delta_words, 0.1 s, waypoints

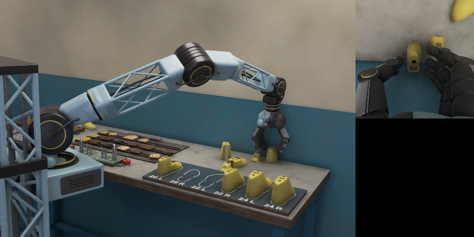R 418 529 1772, 9 98 15, -86 0 51, 46, tips 0 -36 176, 30 34 178, 0 34 178, -30 33 178. Base. Camera 594, 1 23 97, 100 -3 0

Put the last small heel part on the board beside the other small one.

R down 9 tipaway 0 open 1t500500500i500500500m500500500r500500500
